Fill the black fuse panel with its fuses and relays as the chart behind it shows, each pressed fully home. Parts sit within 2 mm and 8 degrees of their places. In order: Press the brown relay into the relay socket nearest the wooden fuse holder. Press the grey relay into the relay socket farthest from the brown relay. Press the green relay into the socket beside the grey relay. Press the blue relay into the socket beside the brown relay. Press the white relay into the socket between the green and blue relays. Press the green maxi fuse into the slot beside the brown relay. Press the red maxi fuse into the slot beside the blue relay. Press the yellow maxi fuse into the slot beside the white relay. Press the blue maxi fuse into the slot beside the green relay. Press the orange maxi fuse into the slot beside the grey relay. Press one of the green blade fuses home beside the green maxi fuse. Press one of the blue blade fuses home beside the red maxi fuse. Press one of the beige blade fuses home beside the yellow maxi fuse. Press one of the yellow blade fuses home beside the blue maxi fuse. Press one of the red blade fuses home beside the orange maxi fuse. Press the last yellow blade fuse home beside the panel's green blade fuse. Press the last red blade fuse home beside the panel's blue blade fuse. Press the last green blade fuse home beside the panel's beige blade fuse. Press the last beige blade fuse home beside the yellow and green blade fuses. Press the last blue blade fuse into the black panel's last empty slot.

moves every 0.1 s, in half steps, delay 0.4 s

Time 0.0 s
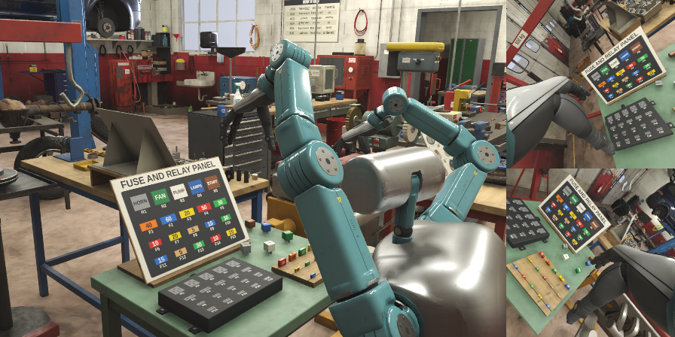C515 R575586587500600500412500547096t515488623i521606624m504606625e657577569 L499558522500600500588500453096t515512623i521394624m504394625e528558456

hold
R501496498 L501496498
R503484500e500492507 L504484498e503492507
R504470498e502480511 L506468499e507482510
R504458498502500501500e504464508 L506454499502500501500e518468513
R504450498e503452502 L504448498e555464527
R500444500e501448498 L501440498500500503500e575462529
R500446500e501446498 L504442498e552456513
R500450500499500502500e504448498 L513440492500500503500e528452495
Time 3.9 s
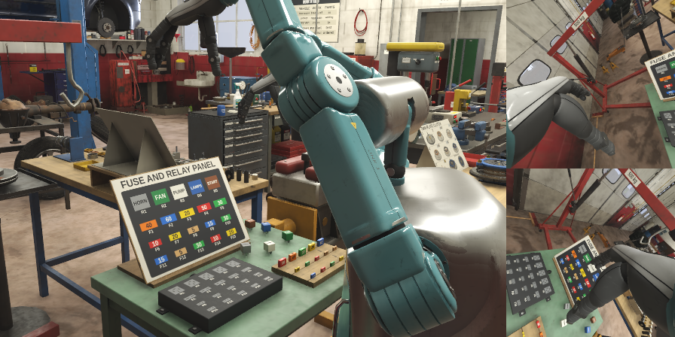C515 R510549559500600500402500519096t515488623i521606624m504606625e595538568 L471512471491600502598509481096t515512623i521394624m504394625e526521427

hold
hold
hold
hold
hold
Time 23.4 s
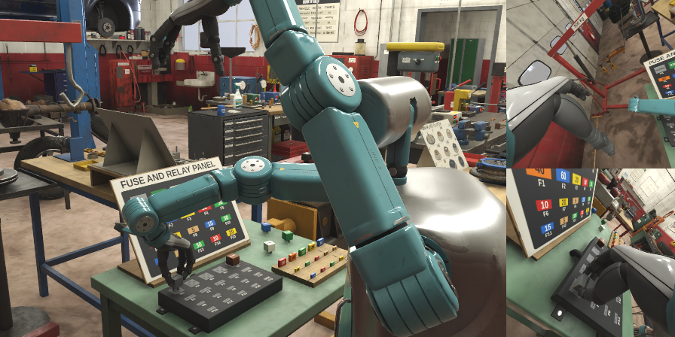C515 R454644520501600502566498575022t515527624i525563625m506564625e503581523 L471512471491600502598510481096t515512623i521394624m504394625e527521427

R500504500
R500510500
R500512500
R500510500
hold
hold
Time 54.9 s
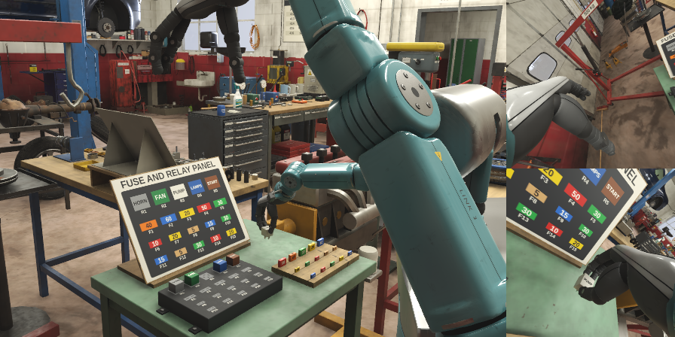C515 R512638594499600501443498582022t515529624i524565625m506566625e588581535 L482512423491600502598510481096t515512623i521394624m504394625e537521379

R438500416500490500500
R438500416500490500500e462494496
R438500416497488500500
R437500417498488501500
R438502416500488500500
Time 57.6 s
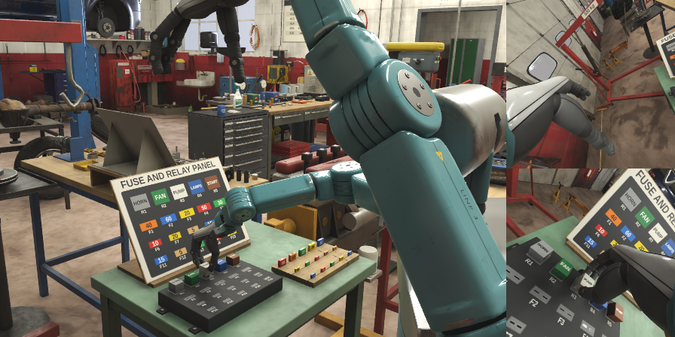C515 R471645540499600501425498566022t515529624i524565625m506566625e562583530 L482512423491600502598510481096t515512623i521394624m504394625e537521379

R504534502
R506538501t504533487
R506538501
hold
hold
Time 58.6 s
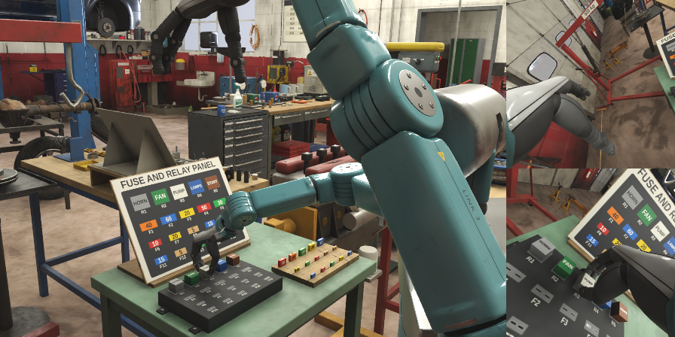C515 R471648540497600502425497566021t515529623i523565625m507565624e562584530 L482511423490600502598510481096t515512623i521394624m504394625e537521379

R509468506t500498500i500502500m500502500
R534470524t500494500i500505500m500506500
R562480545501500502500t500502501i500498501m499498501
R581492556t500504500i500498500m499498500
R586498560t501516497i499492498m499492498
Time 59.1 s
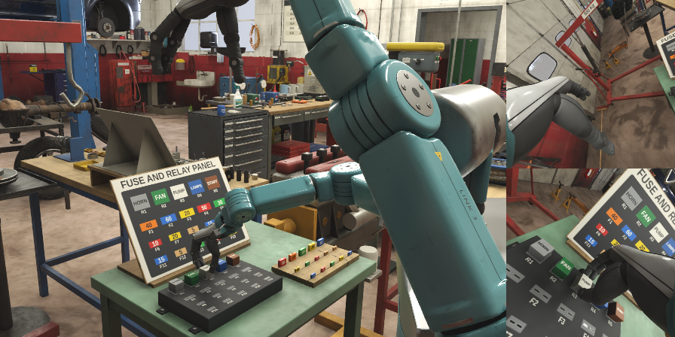C515 R472645540499600501425498566027t515526624i524568625m507568625e563584530 L482512423491600502598510481096t515512623i521394624m504394625e537521379

R586500560t500503500i500497500m500497500
R585500558501498502500t500507498i500496499m500497499
R586500560t501515495i499491498m500492497
R586500560501500502500t500499500i500499500m500499500
R586500560t500504500i500498500m500497500
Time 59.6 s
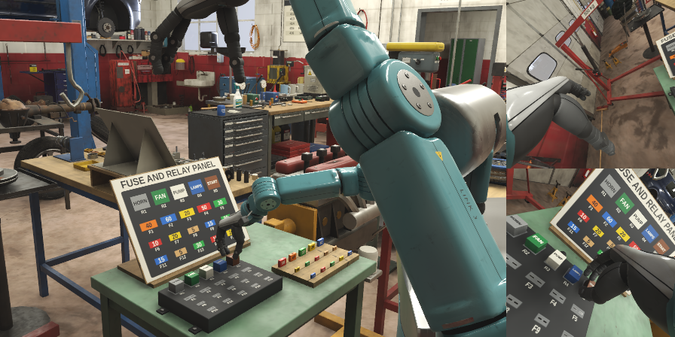C515 R490641552498600502425497566018t516532623i523565624m506565624e579582534 L482512423491600502598510481096t515512623i521394624m504394625e537521379

R586502560501500502500t499488504i501506502m500505503
R586502560e562504485
R586500560m500503501
R583500560501500502500i500501500
R583506560
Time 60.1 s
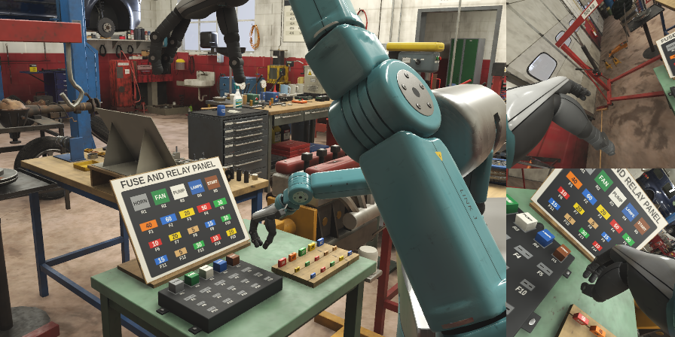C515 R512641568496600503424495565008t516537622i523561624m506561624e600581533 L482512423491600502598510481096t515512623i521394624m504394625e537521379

R577520554
R565534546501500502500
R539540528
R517538512
R501524502
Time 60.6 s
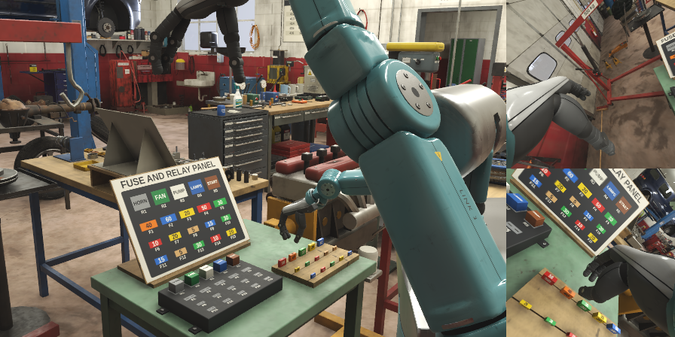C515 R534642584495600504424494565021t515529625i524565625m506565625e615581529 L482512423491600502598510481096t515512623i521394624m504394625e537521379

hold
hold
hold
R500508500
R500516500500502500500t500504500i500497500m500497500
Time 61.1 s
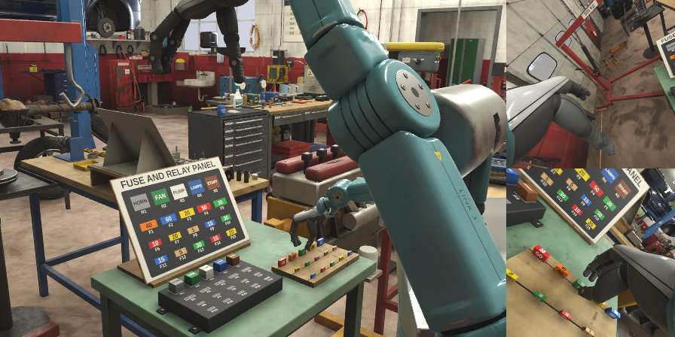C515 R541650589494600505424493565021t515529625i524565625m506565625e616582529 L482512423491600502598510481096t515512623i521394624m504394625e537521379

R500522500t500506500i500495500m500495500
R500520500t500506500i500495500
R500514500t500505500i500495500m500495500
R500508500t500505500i500495500m500495500
Rt500505500i500495500m500495500
Rt500500499i500494500m500499500
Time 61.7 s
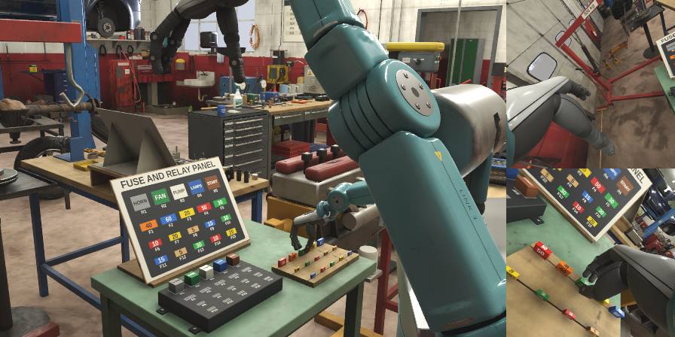C515 R541653589494600505425493565013t515533625i524561625m506561625e616582529 L482512423491600502598510481096t515512623i521394624m504394625e537521379

Rt501506498i499498499m500498499
R501498502t501512496i498496498m499496498
R501482502t502517494i498495497m499494497
R498460497i499494497
R477444480i499492497m500493496e514502495
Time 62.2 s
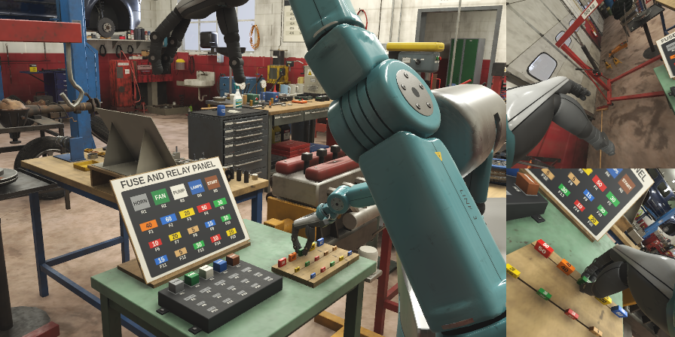C515 R541655589494600505425493565006t515535625i525556626m507557626e615582529 L482512423491600502598510481096t515512623i521394624m504394625e537521379

R454440460t501514495
R433456443
R422480431
R414494427
R413498426
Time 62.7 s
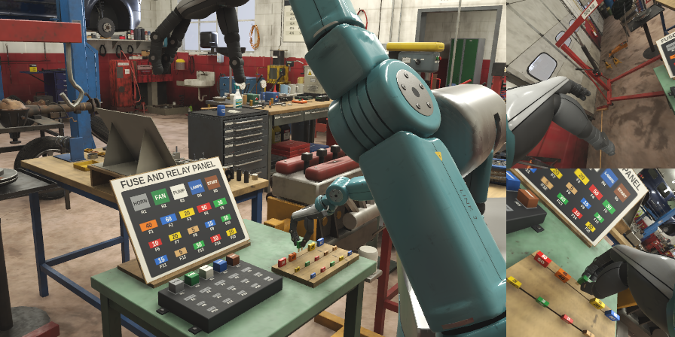C515 R538646586494600505425493565004t515538624i524557625m506557625e617582529 L482512423491600502598510481096t515512623i521394624m504394625e537521379

R414500424
R414502424
R417502428
R423504433
R445512451
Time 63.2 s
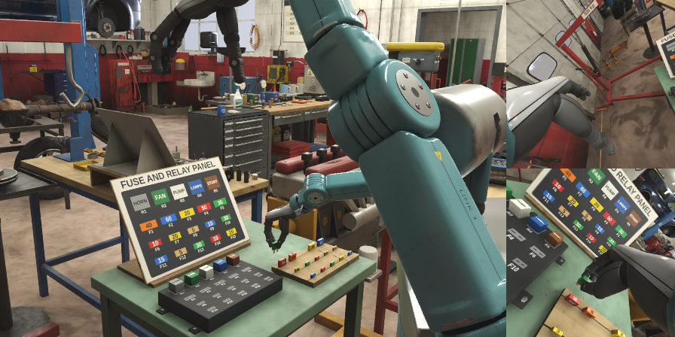C515 R515642566495600505425493565004t515538624i524556625m507557625e606581532 L482512423491600502598510481096t515512623i521394624m504394625e537521379

R468518472
R487514487
R496506495
hold
hold
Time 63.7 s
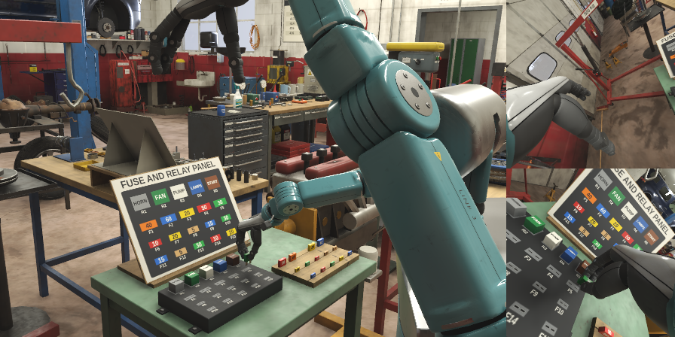C515 R499643552495600505425493565004t515538624i524556625m507557625e593582534 L482512423491600502598510481096t515512623i521394624m504394625e537521379

hold
hold
hold
R500500503
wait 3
R500498497
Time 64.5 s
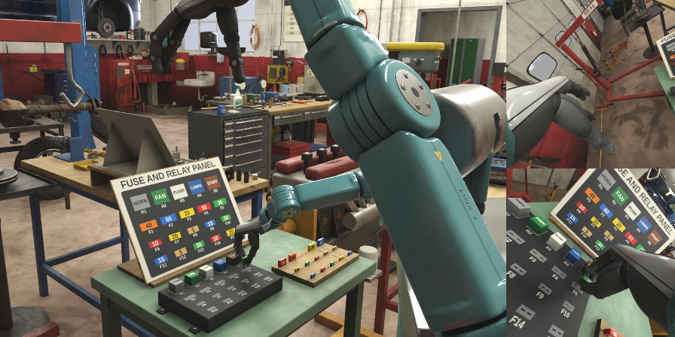C515 R498645551494600505425493565004t515538624i524556625m507557625e591582534 L482512423491600502598510481096t515512623i521394624m504394625e537521379

R501500494
hold
R499506498
R500510500
R500514500
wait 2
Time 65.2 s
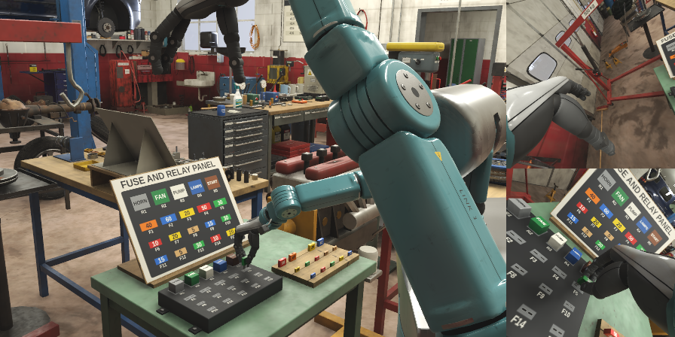C515 R498645551494600505425493565004t515538624i524556625m507557625e591582534 L482512423491600502598510481096t515512623i521394624m504394625e537521379

R500504500
hold
Rt502517494i498491496m499492496
R502504499t503522491i497488495m499489495
hold
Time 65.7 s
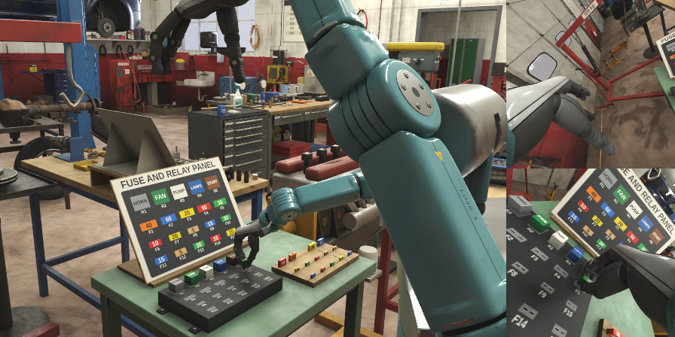C515 R498646551494600505425493565004t515538624i524556625m507557625e591582534 L482512423491600502598510481096t515512623i521394624m504394625e537521379

R503510500t503523491
R503516500
R503520500
R502522499
R503526500
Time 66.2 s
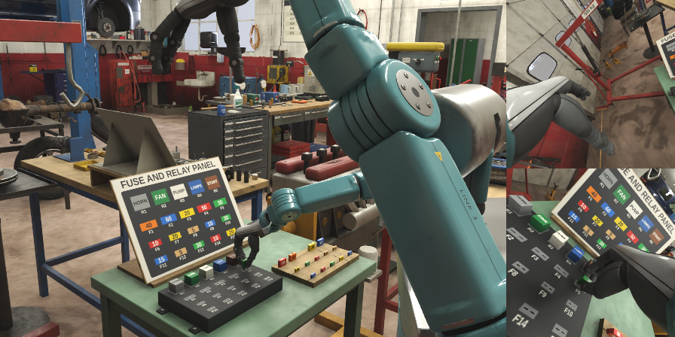C515 R498647550494600505425493565003t515538624i523556625m507556625e591583534 L482512423491600502598510481096t515512623i521394624m504394625e537521379

R503528500
R503528500
hold
hold
hold
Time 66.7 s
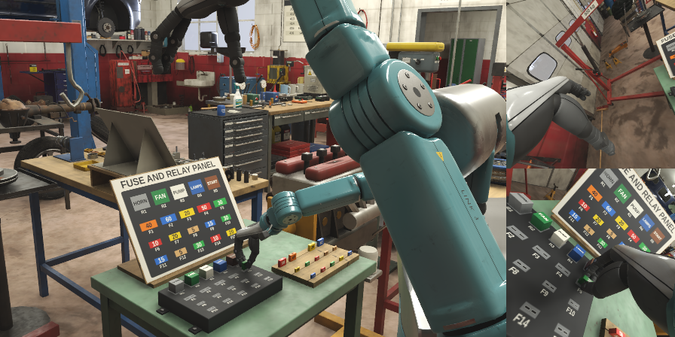C515 R498649550493600505425492565003t515538624i523556625m507556625e590583534 L482511423490600502598510481096t515512623i521394624m504394625e537521379

R501510502t501512496i499494498m499494498
R501502502t501500500i500499500m500499500
R500498503t500499500i500501500m500501500
R501494502t500499500i500502500m500502500
R504482502t500499500i500502500m500502500
R512472509t500498500i500503500m500503500
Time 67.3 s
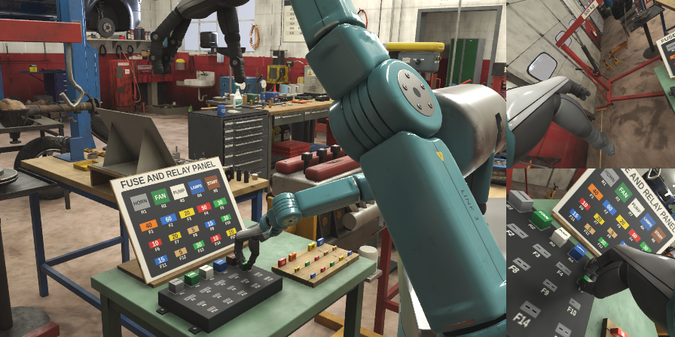C515 R498649550494600505425492565004t515538624i523556625m506557625e590583534 L482512423491600502598510481096t515512623i521394624m504394625e537521379

R535476526t500495500i500505500m500504500
R562488545t500498500i500502500m500502500
R578496556t500495500i500504500m500504500
R583500560e570500486
R579508558e563504484
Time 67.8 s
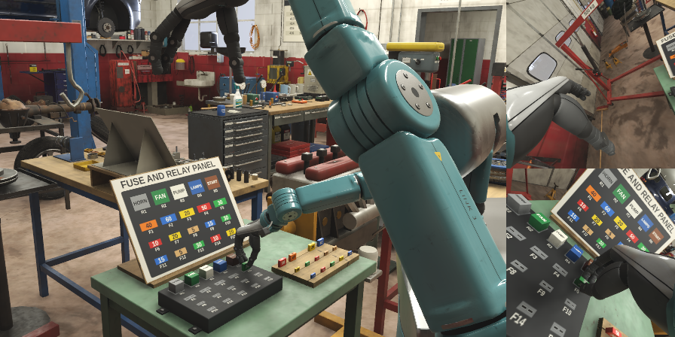C515 R500645552494600505425493565010t515534625i524560625m507560625e595582534 L482512423491600502598510481096t515512623i521394624m504394625e537521379

R571518549
R548528534
R522530516
R506520505
hold
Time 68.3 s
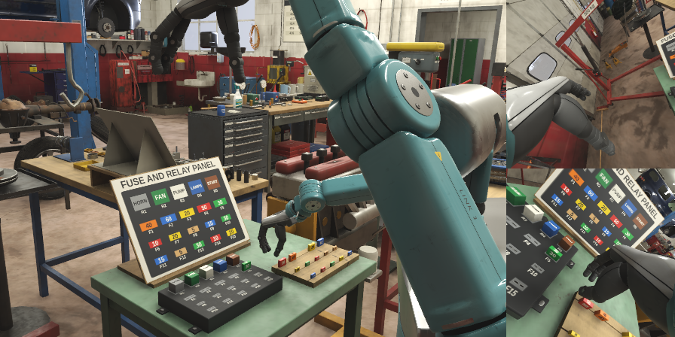C515 R520645566494600505425493565021t515529625i524565625m507565625e611581531 L482512423491600502598510481096t515512623i521394624m504394625e537521379

hold
hold
R498510501
R498518501t500504500i500497500m500497500
R500522500t500506500i500495500m500495500
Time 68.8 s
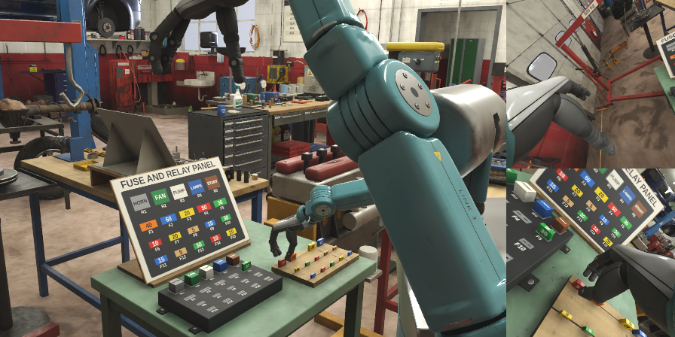C515 R525650570494600505425493565021t515529625i524565625m507565625e612581530 L482512423491600502598510481096t515512623i521394624m504394625e537521379

R499520498t500506500i500495500m500495500
R499514498t500506500i500495500m500495500
R500508500t500505500i500495500m500495500
Rt500505500i500495500m500495500
R500502500t500500499i500494500m499500500
